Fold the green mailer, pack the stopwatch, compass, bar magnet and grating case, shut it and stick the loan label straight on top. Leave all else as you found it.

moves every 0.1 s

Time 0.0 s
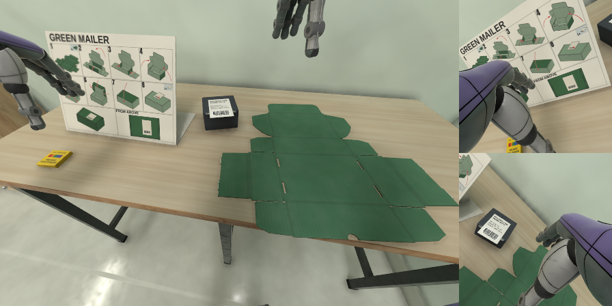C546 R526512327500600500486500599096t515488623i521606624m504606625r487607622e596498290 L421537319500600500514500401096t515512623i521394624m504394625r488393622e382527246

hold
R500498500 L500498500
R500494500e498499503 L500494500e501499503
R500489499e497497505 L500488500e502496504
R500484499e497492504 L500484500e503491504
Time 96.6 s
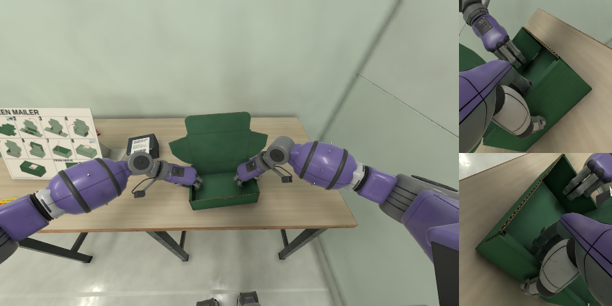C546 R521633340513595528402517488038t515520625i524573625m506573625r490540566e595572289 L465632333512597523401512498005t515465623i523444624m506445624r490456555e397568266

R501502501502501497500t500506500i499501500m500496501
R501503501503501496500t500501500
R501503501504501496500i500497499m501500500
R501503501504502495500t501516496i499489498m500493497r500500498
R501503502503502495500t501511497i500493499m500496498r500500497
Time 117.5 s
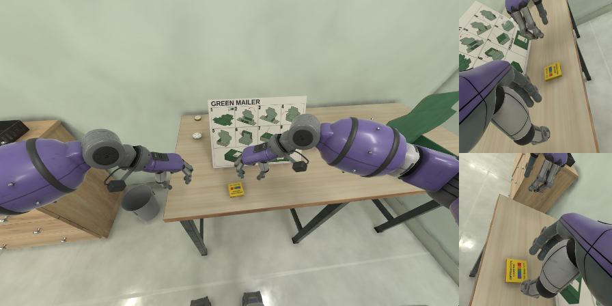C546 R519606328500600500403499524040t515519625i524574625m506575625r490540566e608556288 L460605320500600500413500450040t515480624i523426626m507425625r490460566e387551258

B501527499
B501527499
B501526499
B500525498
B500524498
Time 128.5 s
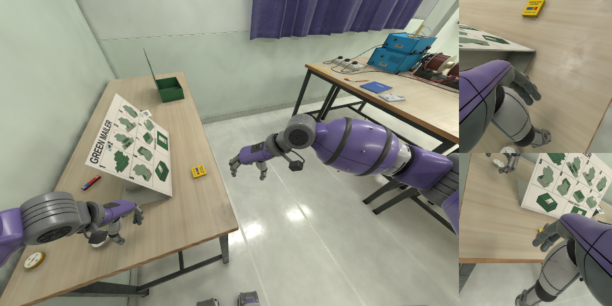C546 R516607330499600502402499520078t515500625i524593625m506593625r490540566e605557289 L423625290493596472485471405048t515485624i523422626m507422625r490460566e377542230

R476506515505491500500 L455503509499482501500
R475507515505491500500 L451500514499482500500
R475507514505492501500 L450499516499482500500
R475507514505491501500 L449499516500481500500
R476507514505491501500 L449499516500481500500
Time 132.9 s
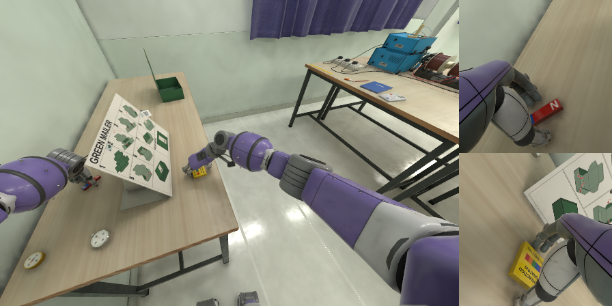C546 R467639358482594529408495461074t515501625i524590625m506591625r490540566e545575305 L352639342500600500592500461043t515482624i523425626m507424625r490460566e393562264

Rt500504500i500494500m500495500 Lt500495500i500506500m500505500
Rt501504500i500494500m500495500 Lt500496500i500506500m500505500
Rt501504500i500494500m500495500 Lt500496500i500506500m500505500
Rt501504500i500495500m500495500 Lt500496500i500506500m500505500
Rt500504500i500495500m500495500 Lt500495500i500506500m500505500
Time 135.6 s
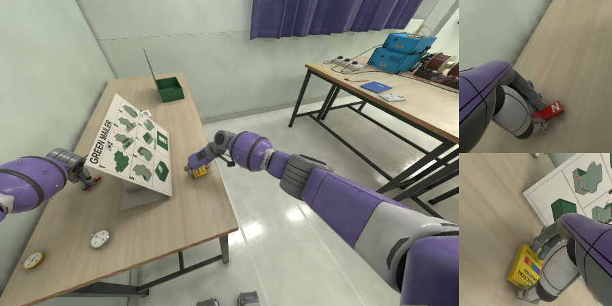C546 R466637358482594529408494461051t515510624i524577625m506575625r490542556e546574305 L353636342500600500592500460011t515469624i525444626m506442625r490458556e391560263

R502469499500501500500 L505464488498506497500
R505474497500502499500 L510479479496511496500
R509478495500504499500 L512489473495514495500
R514480494499506500500 L514494470494515494500
R519484490498508500500e532494500 L515497468493516493500
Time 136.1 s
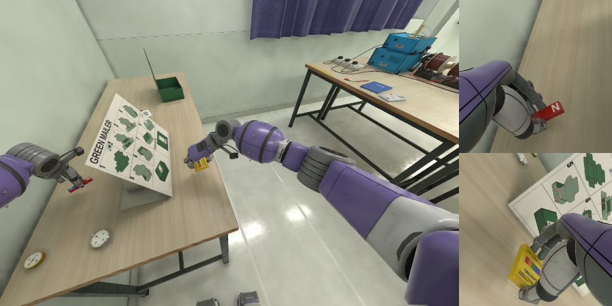C546 R471623356484594530406495467051t515510624i524577625m506575625r490542556e557571308 L358625330506600492582491443011t515468624i525444626m506442625r490458556e382551248

R522487488499510499500 L516498468494517493500
R524488488499511499500 L516499467494517493500t504480494i497512495r500499500
R525489488498511499500 L516499467494517493500
R525490488498511499500 L519499469494517494500
R525490487498512499500 L524499472495517495500
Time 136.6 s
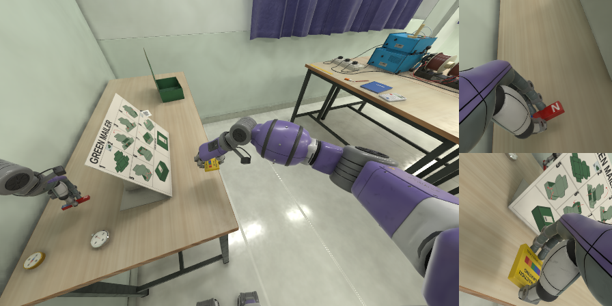C546 R484616350492595531401496486051t515510624i524577625m506575625r490542556e575568305 L368624313512597478559475423011t515469625i524444626m506442625r490457556e377543234

R525489487499512499500 L530500474496517496500
R525489488499511499500 L536500477497518497500
R525489488498511499500 L542500480498519499500
R525489488498511499500 L548501482499519500500
R525489488499511499500 L551501483500518499500
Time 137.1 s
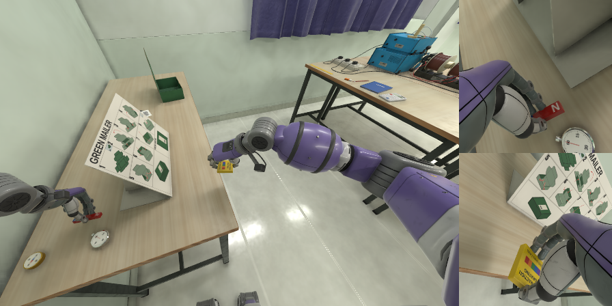C546 R498610343500596529400498508051t515510624i524577625m506575625r490542556e589565299 L388625300506595471529470409011t515469625i524444626m506442625r490457556e376538226

R525490487499511499500 L551501484500518499500
R525490488498512499500 L550501484500519500500
R523490489498511499500 L551501484500519500500
R514494493499506499500 L551500485500518500500
L549500487500518500500
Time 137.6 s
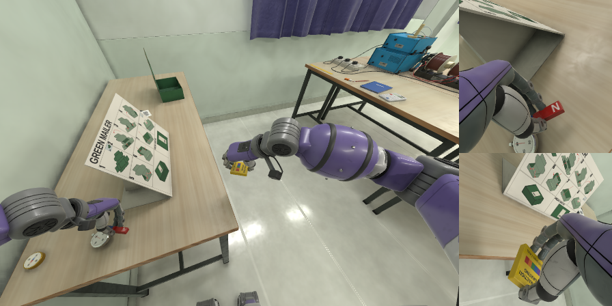C546 R510605337507596527404499527051t515510624i524577625m506575625r490542556e599563293 L416625292495596471496471404011t515469625i524444626m506442625r490457556e376540227

R500500500 L546497496501518499500e502512516
L544494505503518498500
L540489517504518497500
L537486526504518496500
L533484532505517495500
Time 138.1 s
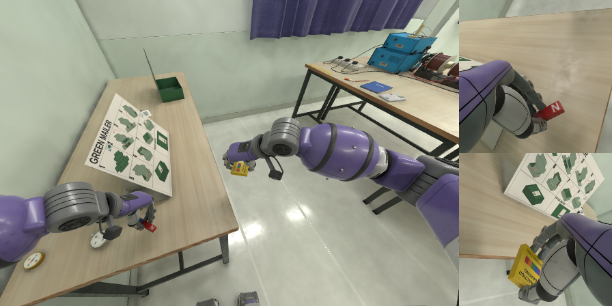C546 R510605337507596527404500526051t515510624i524577625m506575625r490542556e599562293 L438621297490597479463477410011t515469625i524444626m506442625r490457556e379548238

L533483535506517494500
L532483536506516495500
L531483535505516495500
L531482536506517495500
L532482536506517495500e516502534
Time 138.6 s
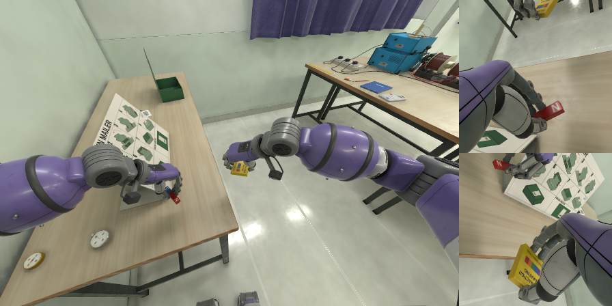C546 R510605337507596527404500526051t515510624i524577625m506575625r490542556e599563292 L456612317494600492434490425011t515469625i524444626m506442625r490457556e385554256

L532483535506516495500
L530484533506515495500
L518490521504510497500
hold
hold
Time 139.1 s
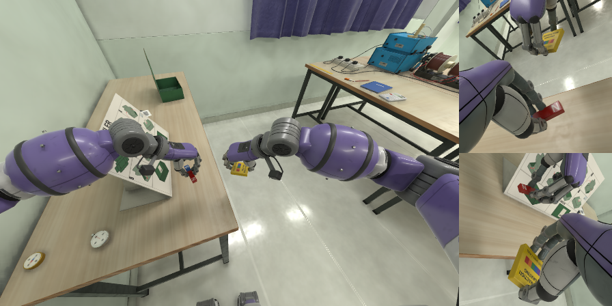C546 R510605337507596526404500526051t515510624i524577625m506575625r490542556e599563292 L468605331500600500419500441011t515469625i524444626m506442625r490457556e392554269

hold
hold
L501500500
B500499501
B500498504
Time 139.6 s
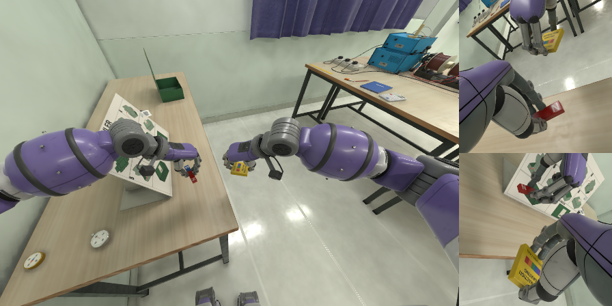C546 R510605337507596527404500526051t515510624i524577625m506575625r490542556e599563292 L468605331500600500420500441011t515469625i524444626m506442625r490457556e393555269

B500496508
B499493511
B499491515
B500488519
B500486523
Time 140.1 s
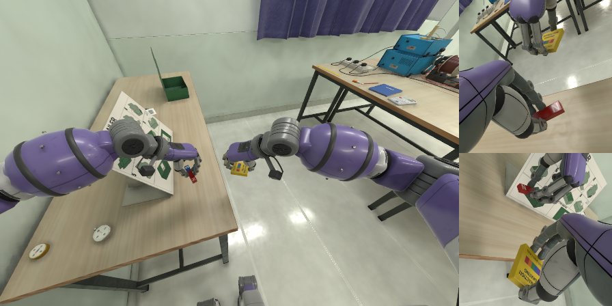C546 R510605337507596527404500526051t515510624i524577625m506575625r490542556e599563294 L468605331500600500420500441011t515469625i524444626m506442625r490457556e393555268

B499484527
B499482531
B500480534
Rt502520498i498487498m500493499r500501500 B500478537
B499476541
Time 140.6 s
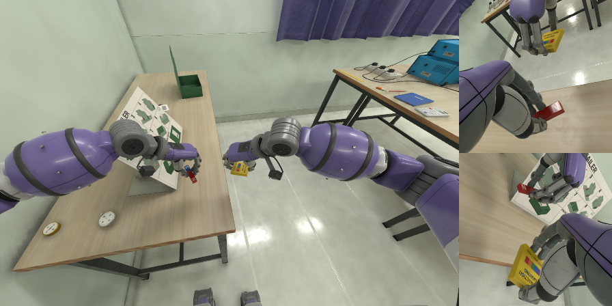C546 R510605337507596527404500526051t515510624i524577625m506575625r490542556e599563293 L468605331500600500420500441011t515469625i524444626m506442625r490457556e393555269

B499474544
B500472546
B500471549
B500470552
B500469554
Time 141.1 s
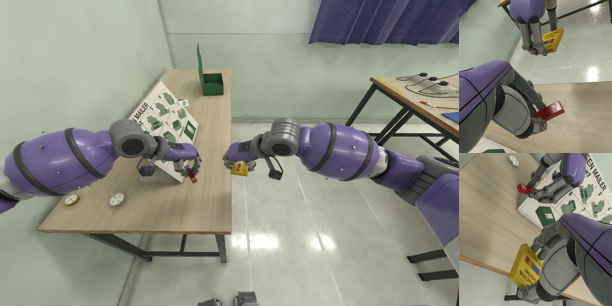C546 R510605337507596526404500526051t515510624i524578625m506575626r490543556e599563293 L468605331500600500420500441011t515469625i524444626m506442625r490457556e392555269

B500467556
B499465558
B499464560
B500464561
B501463563
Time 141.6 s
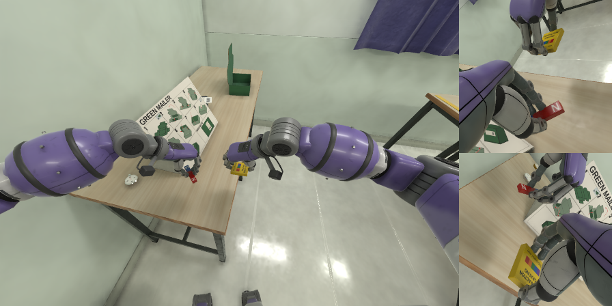C546 R510605337507596527404500526051t515510624i524578625m506575626r490543556e599563293 L468605331500600500420500441011t515469625i524444626m506442625r490457556e392555269

B500461566
B500460567
B500460567
B500460568
B500461567
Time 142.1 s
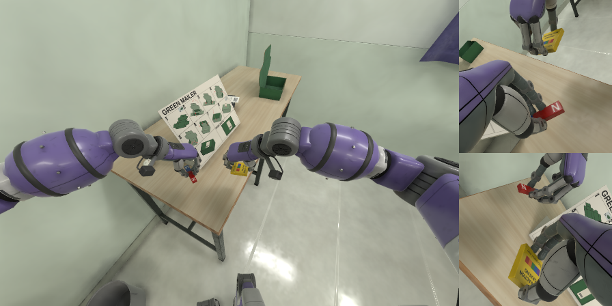C546 R510605337507596527404500526051t515510624i524578625m506575626r490543556e599563293 L468605331500600500420500441011t515469625i524444626m506442625r490457556e392555269

B500460567
B500459569
B501460568
B501461567
B500461566
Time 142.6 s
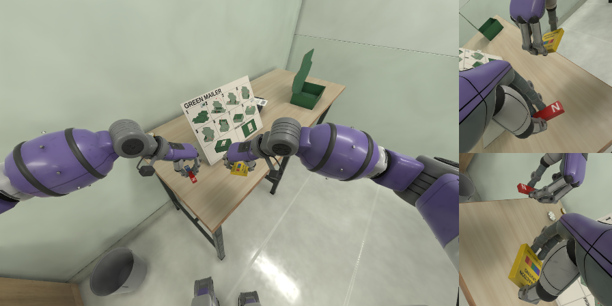C546 R510605337507596527404500526051t515510624i524578625m506575626r490543556e599563293 L468605331500600500420500441011t515469625i524444626m506442625r490457556e392555269

B500462565
B500462564
B500463563
B500464560
B500465559
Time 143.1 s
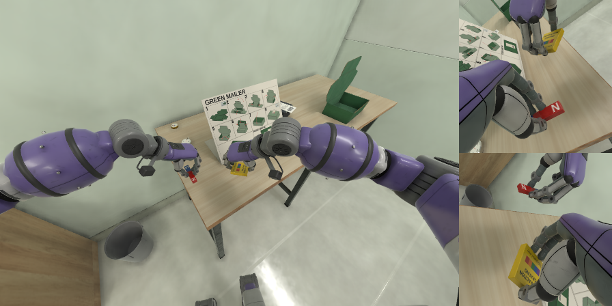C546 R510605337507596527404500526051t515510624i524578625m506575626r490543556e599563295 L468605331500600500420500441011t515469625i524444626m506442625r490457556e393555266

B499467556
Lt504479493i497513496 B499469554
B500470551
B500471548
B500473546
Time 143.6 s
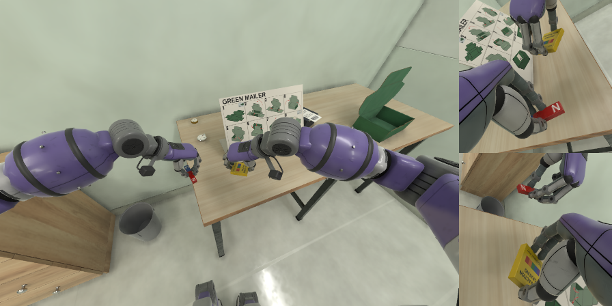C546 R510605337507596526404500526051t515510624i524578625m506575626r490543556e599563293 L468605331500600500420500441011t515469625i524444627m506442625r490457556e392555269

B499474544
B499476540
B499478536
B500480533
B500483529
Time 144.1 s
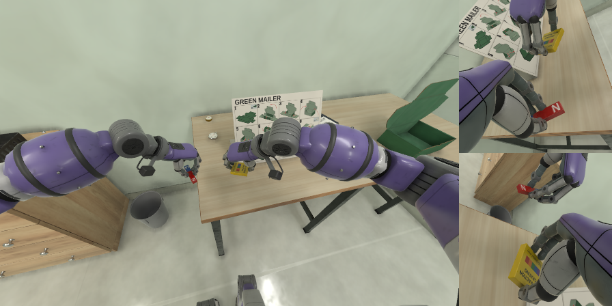C546 R510605337507596527404500526051t515510624i524578625m506575626r490543556e599563293 L468605331500600500420500441011t515469625i524444627m506442625r490457556e392555269

B499485526
B499487523
B500489519
Li497513494m500507497 B500491515
B500494510
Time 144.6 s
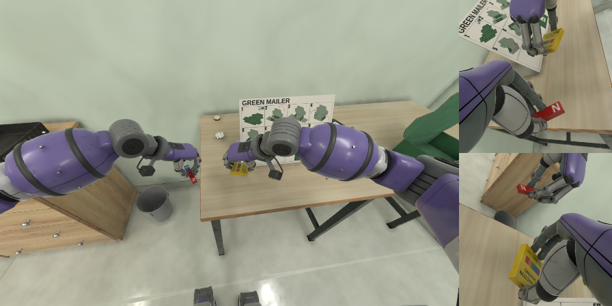C546 R510605337507596527404500526051t515510624i524578625m506575626r490543556e599563293 L468605331500600500420500441011t515469625i524444626m506442625r490457556e392555269

B500496507
hold
hold
B499499499
B499497500
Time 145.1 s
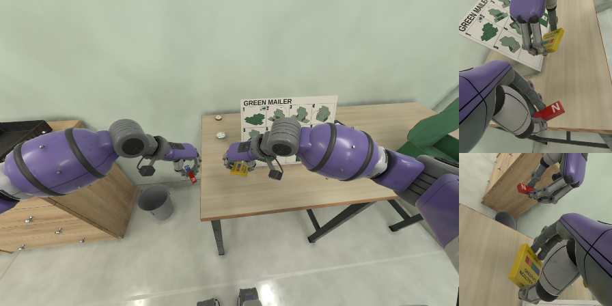C546 R510605337507596526404500526051t515510624i524578625m506575626r490543556e599563292 L468606331500600500420500441011t515469625i524444626m507442625r490457556e393555269

B500495501
Rt500520498i499488498 B500493501
B500492500
B500491500
B500490500
